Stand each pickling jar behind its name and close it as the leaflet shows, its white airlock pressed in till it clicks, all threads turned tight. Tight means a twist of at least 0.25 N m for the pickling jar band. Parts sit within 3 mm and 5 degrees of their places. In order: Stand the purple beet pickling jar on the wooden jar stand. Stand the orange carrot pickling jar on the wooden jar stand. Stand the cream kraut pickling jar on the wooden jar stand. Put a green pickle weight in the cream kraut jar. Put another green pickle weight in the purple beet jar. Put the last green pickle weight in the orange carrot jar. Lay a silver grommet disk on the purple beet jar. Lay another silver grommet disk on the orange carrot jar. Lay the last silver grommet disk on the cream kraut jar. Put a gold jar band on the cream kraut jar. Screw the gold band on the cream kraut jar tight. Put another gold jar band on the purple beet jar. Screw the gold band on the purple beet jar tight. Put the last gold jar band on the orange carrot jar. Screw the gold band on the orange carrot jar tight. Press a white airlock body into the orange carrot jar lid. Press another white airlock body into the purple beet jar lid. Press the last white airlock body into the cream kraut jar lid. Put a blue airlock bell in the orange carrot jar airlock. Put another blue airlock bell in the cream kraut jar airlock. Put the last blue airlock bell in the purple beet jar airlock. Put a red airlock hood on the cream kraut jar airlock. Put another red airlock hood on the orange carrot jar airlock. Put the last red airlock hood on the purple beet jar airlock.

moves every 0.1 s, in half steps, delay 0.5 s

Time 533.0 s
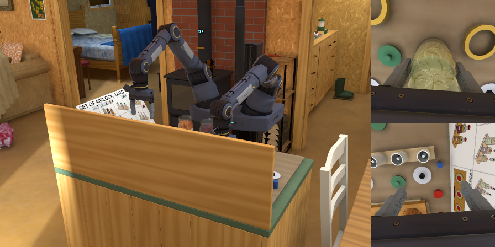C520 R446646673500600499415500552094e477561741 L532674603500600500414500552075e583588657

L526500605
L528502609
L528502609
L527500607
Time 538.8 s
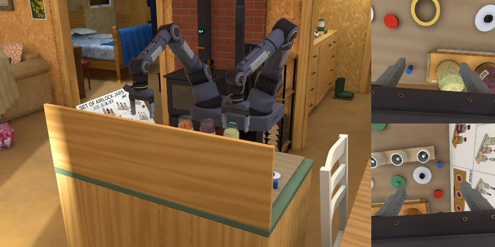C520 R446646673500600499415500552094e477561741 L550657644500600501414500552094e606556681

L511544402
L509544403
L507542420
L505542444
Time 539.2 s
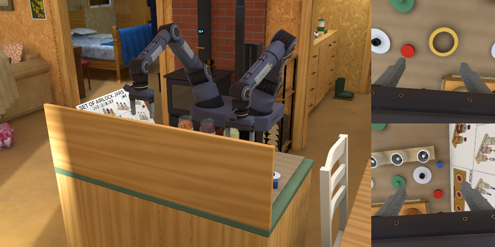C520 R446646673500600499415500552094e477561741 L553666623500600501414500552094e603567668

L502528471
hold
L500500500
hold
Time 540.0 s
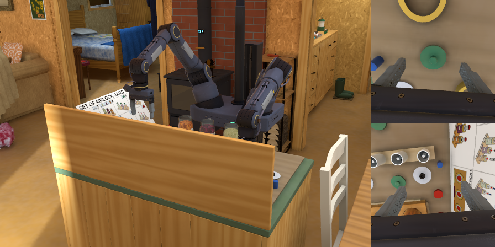C520 R446646673500600499415500552094e477561741 L555682593500600501414500552094e596592653

L502532503498500501460
L501528502
L501514502500500500460
L499504503500500500467
L499498503
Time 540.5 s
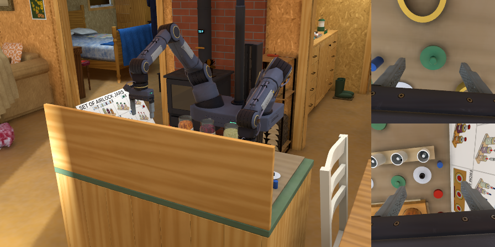C520 R446646673500600499415500552094e477561741 L555683593500600500414500552094e595592653

hold
hold
hold
hold
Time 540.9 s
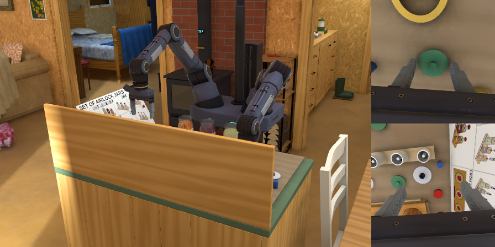C520 R446646673500600499415500552094e477561741 L555689593500600500414500552054e595595652

L501498502500500500468
hold
hold
hold
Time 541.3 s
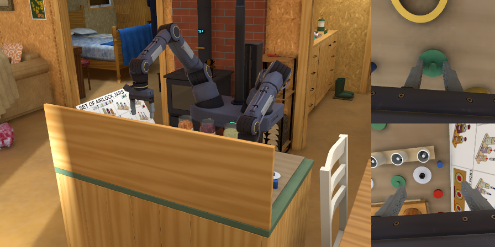C520 R446646673500600499415500552094e477561741 L555689593500600500414500552033e595595652

L500484512
L497458532
L495436551
L495428567
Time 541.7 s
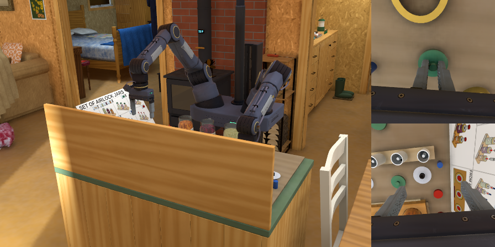C520 R446646673500600499415500552094e477561741 L555689593500600500414500552015e595595652

L494426577e523428540
L492424583e524430546
L494428582
L492430583
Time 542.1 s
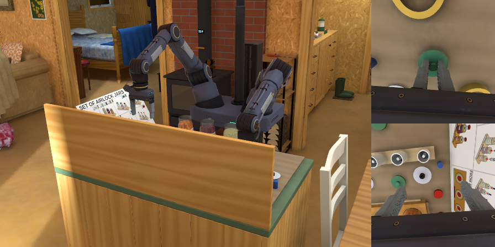C520 R446646673500600499415500552094e477561741 L555687595500600500414500552014e596591653

L492436587
L492442595
L492450599
L491460602
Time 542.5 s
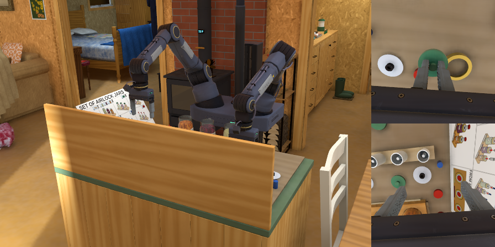C520 R446646673500600499415500552094e477561741 L554670611500600499414500552014e601574662

L490474603
L490484607502498499500
L491492604
L492496603
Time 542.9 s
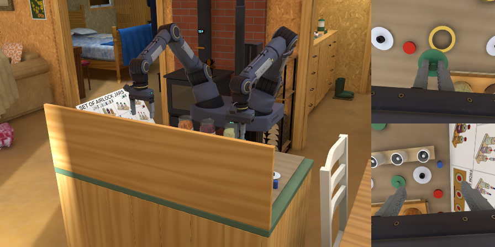C520 R446646673500600499415500552094e477561741 L552657629500600499414500552014e605561674

L494504591
L495512567
L497514539
hold
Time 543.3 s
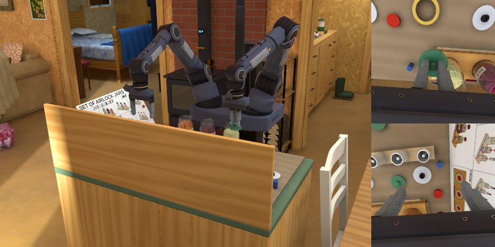C520 R446646673500600499415500552094e477561741 L550652648500600500414500552014e608553686

L500500504
hold
hold
L503512501
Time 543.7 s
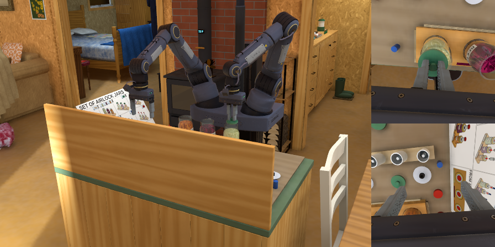C520 R446646673500600499415500552094e477561741 L549652669500600500414500551014e609550692

L502524499
L502530499
L501530502
L501530502
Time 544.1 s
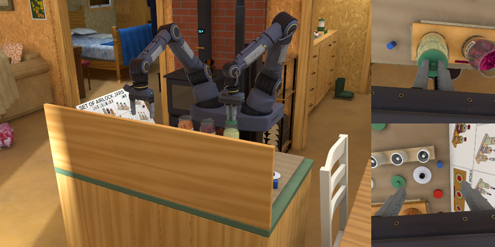C520 R446646673500600499415500552094e477561741 L548653671500600500414500551014e609550692

L499526503e490512478
L501514502
hold
hold
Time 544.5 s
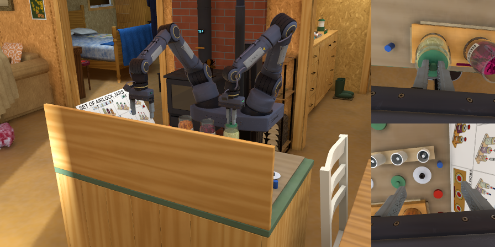C520 R446646673500600499415500552094e477561741 L548658671500600500414500551014e607551690

hold
R501498502500500500460 L501500502500500500511
R501498502500500500460
R501498502500500500460
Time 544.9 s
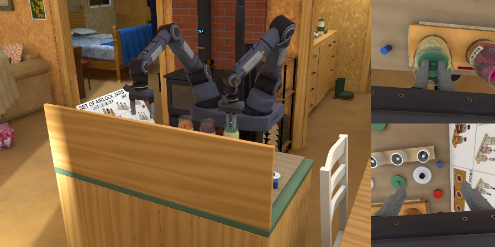C520 R446646673500600499415500552094e477561741 L548663671500600500414500551014e605553686

R501500502500500500460
R501500502500500500460
R501498502500500500469
hold
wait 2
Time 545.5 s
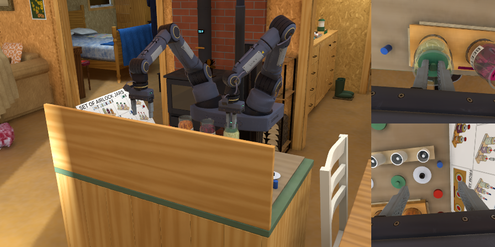C520 R446646673500600499415500552077e477561741 L548663671500600500414500551021e605553686

hold
R505510485497500502500 L501484502
R513528458491500505500 L501458502
R520544431488500507500 L508444486
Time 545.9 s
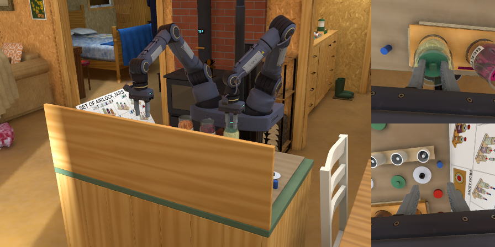C520 R446646673500600500415500552040e477561741 L548663671500600500414500551025e605553686

R524552417486500508500 L519450457
R527558406484500509500 L532464427
R527558406485500511500 L541482407
R525558407483500510500 L539506415
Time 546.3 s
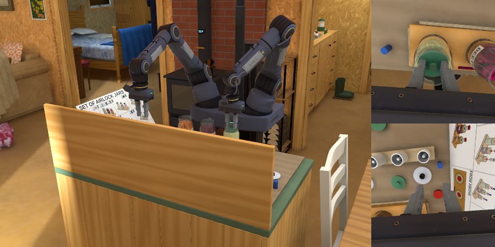C520 R446647672500600499415500552032e477562740 L548662671500600500414500551025e606552687

R525558407483500510500 L530532439
R524558408483500510500 L515536466
R525556410484500509500 L506520487497500499500
R519552425484500509500
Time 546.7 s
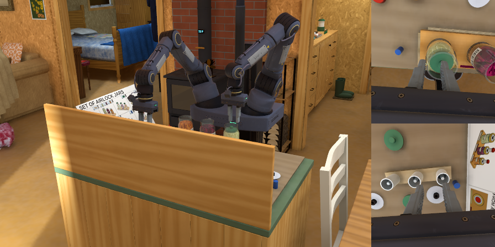C520 R450658655494599490415500552032e480569729 L552652662500600500414500551025e611551691

R512548449488500507500
R506536471491498505500
R503516489
hold
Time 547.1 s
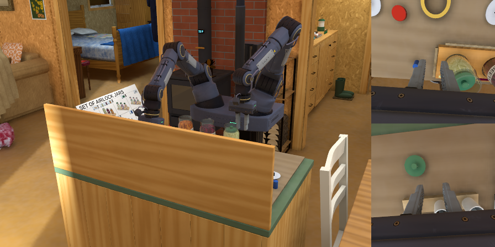C520 R456671635487597479415500552032e484582716 L558657648500600501414500551025e611554685

hold
hold
R499514503
R499528503498502501500
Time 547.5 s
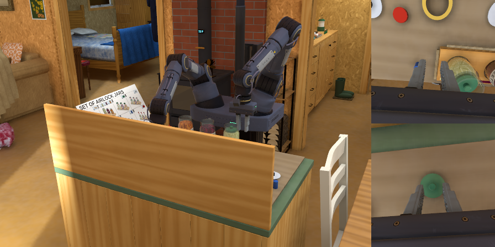C520 R459681623483594472414500551032e488593709 L558657648500600500414500551025e611554685

R501532502
R501524502
R500516504
hold
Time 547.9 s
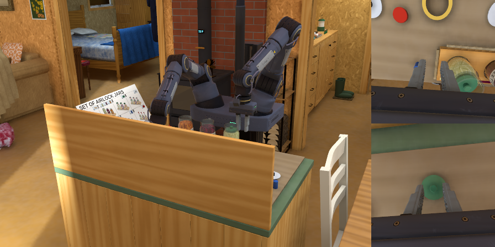C520 R459681622482594471414500551032e488593709 L558657648500600500414500551025e611554685

R499498503
hold
R501498502499500498468
hold
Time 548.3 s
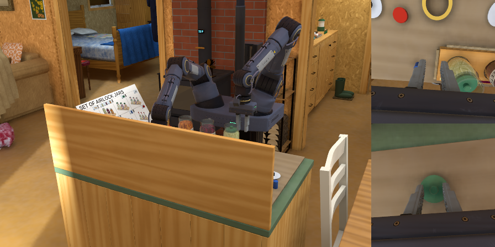C520 R459687622482594470414500552032e488596708 L558657648500600500414500551025e611554685

R499498503500500500500
hold
hold
hold
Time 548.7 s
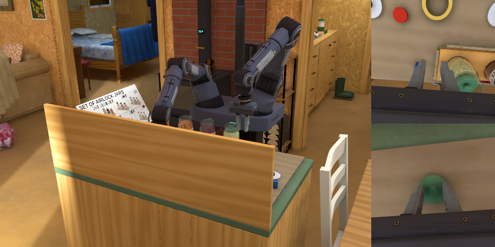C520 R459688622482594470415500552032e488597707 L558657648500600500414500551025e611554685

R501492502
R502462503
R505428509
R521410525
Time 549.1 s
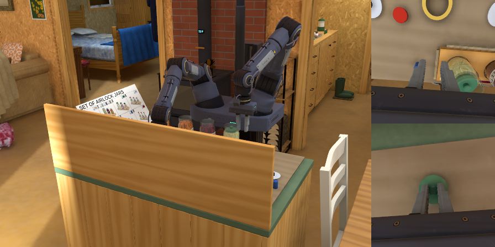C520 R459688622482594470415500552014e488597707 L558657648500600500414500551025e611554685

R540412542
R553420557
R560430565502500499500
R565436569
R566438571
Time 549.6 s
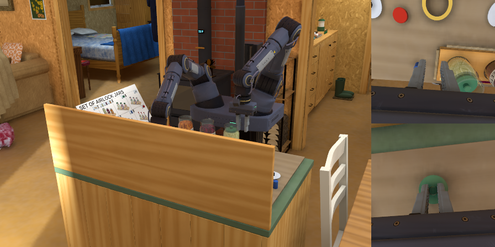C520 R459683622482594470415500552014e488592709 L558657648500600500414500551025e611554685

R567442572
R569446573
R570456575
R575466579
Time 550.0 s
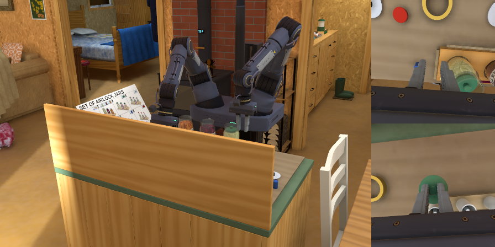C520 R469664633482594470414501552014e494572719 L558657648500600500414500551025e611554685

R574478582
R578488584
R577498583
R578506584
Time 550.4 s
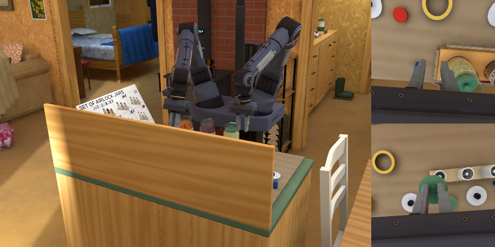C520 R483652648483594470414501552014e502557733 L558657648500600500414500551025e611554685

R576510581
R572514578
R555518561502500499500
R538522543
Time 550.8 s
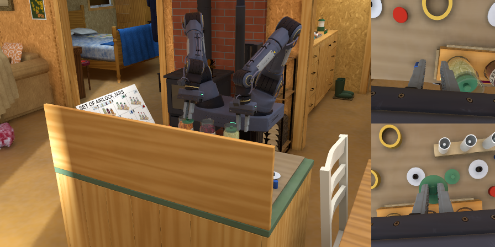C520 R499647664483594470415501552014e509548747 L558657648500600500414500551025e611554685

R519516521
hold
hold
hold
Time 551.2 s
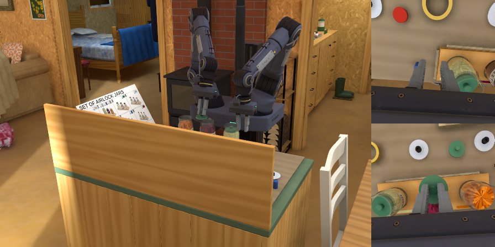C520 R514648679483594470415501552014e516544758 L558657648500600500414500551025e611554685

R499512503
R499524503
R499532503501500502500
R499530503
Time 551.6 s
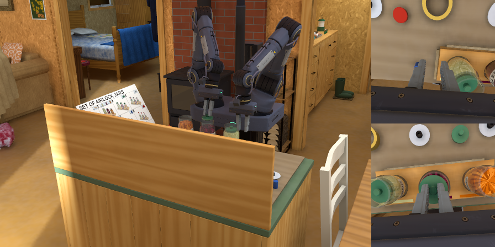C520 R521652686483594471415501552014e519543759 L558657648500600500414500551025e611554685

R499530503
R500526504
R500516504
hold
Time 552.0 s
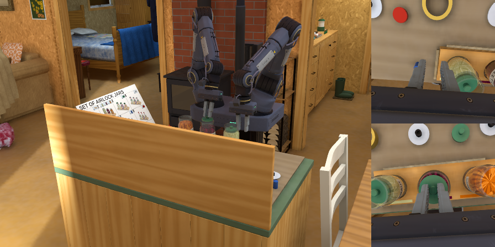C520 R521654686483594471415501552014e521544758 L558657648500600500414500551025e611554685

hold
hold
R499500503500500500511
hold
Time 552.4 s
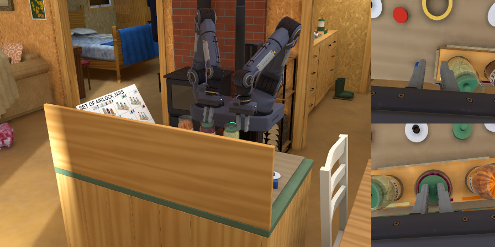C520 R521661686482594471415500552014e524546753 L558657648500600500414500551025e611554685

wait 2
R499494503
R501472502
R496450500
R470452487503500498500
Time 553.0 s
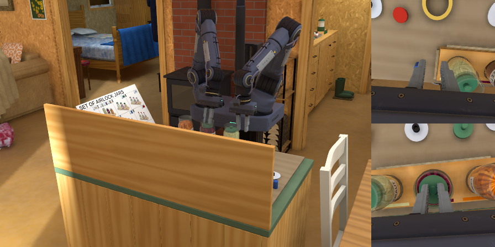C520 R521662686482594471415500552019e524546752 L558657648500600500414500551025e611554685

R443468473507500496500
R420490461512500493500
R407506454514500492500
R402520454516500491500
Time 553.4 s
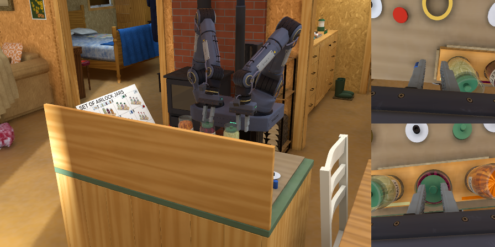C520 R521658686482594471414500552025e523545754 L558657648500600500414500551025e611554685

R406526457515498489500
R413542460515500489500
R421560462516500491500
R444582474516500491500
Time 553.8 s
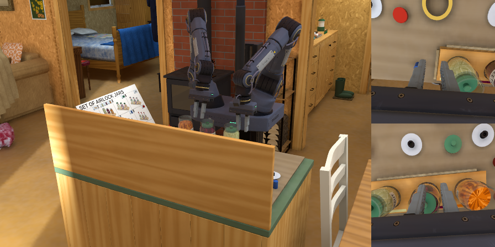C520 R508653680486596477415500552025e512545754 L558657648500600500414500551025e611554685

R470592487514500492500
R487586498510500494500
R498566504507500496500
R500536504503500498500
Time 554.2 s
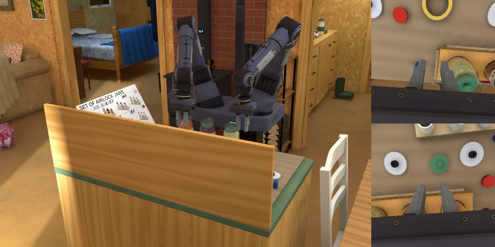C520 R488661670493599489414500552025e499553740 L558657648500600500414500551025e611554685

hold
R501498502
hold
R501502502499500498507
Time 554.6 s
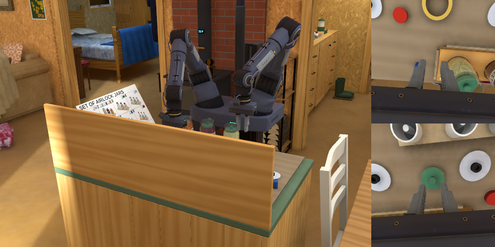C520 R482679667499600499414499551025e492566726 L558657648500600500414500551025e611554685

R501514502
R501526502
R501530502
R501526502
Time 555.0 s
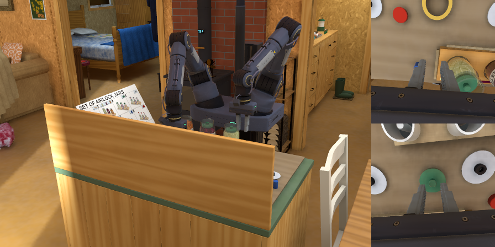C520 R482682667499600500414499551025e491569723 L558657648500600500414500551025e611554685

R501516502
hold
hold
hold
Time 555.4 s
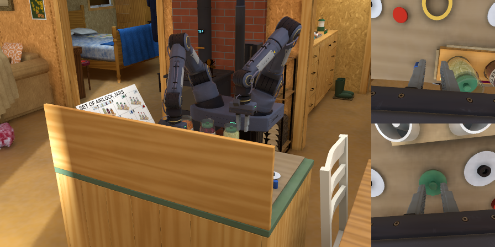C520 R482685667500600500414500551025e490571722 L558657648500600500414500551025e611554685

hold
hold
R499498503500502500468
hold
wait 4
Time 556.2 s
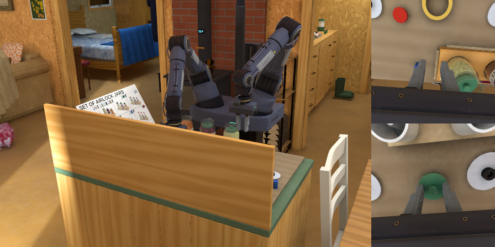C520 R482689667500600500414500551032e490573720 L558657648500600500414500551025e611554685

R501482502
R501452502
R503424510
R507410521
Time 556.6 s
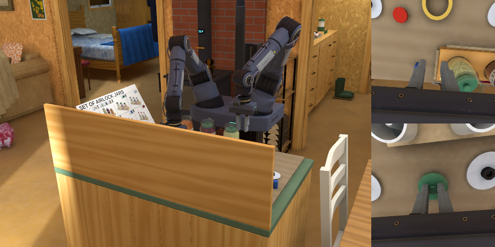C520 R482689667500600500415500552014e490573720 L558657648500600500414500551025e611554685

R509408532
R512406541
R515412551
R518418556
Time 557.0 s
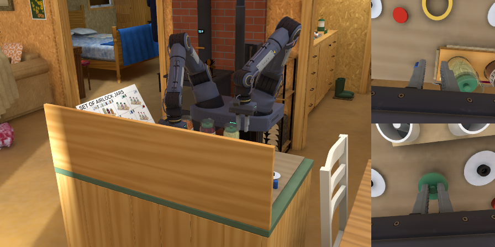C520 R482682667500600500415500552014e491570722 L558657648500600500414500551025e611554685

R522426563
R526438573
R528464581
R528494585
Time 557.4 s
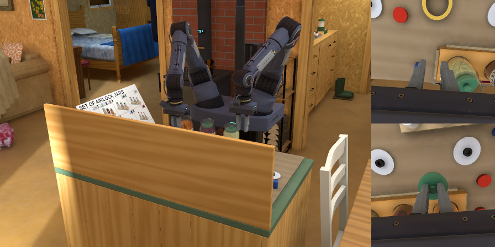C520 R485663674500600499415500552014e492558735 L558657648500600500414500551025e611554685

R525516576
R518526556
R512522532
R504510516
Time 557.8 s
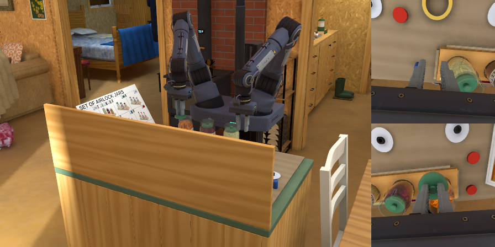C520 R489650686500600499415500552014e494548752 L558657648500600500414500551025e611554685

hold
R501498502
hold
hold
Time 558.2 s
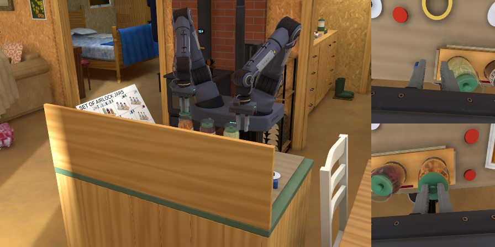C520 R494652702500600500415500552014e495545763 L558657648500600500414500551025e611554685

R501512502
R500524500
R500532500
R501530502
R500530504500500500500
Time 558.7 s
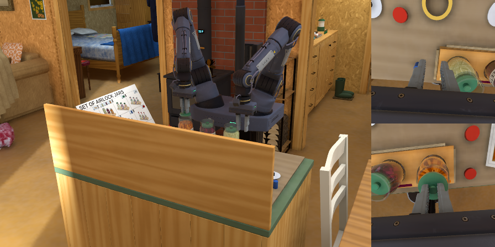C520 R494653703500600500415500552014e495545763 L558657648500600500414500551025e611554685

R500526504
R499514503
R501504502
hold
